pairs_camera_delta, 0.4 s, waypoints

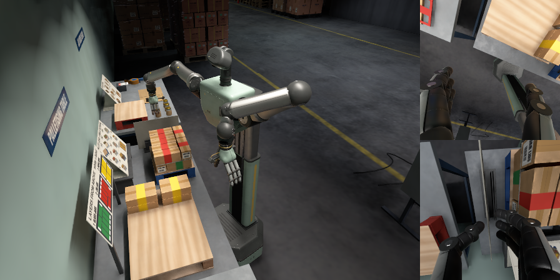R -461 -236 2240, 6 87 49, 29 46 -84, 20, tips 0 -19 145, 23 18 146, 0 18 146, -23 18 146. L 73 152 1246, 3 83 55, -58 -43 69, 126, tips 0 76 145, 23 -74 147, 0 -74 147, -23 -74 147. Base. Camera 1364, -3 -84 -55

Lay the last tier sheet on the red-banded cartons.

R: position x=-1 y=+1 z=+5 rotation rx=+0.1 ry=+0.0 rz=+0.0 grip=-1 thumb thumb_x=+0 thumb_y=+0 thumb_z=+0 index index_x=+0 index_y=+0 index_z=+0 middle middle_x=+0 middle_y=+1 middle_z=+0 ring ring_x=+0 ring_y=+1 ring_z=+0 | L: position x=-1 y=-3 z=+2 rotation rx=-0.1 ry=+0.0 rz=+0.0 | base forward=+0 left=+0 turn_left=+0.0
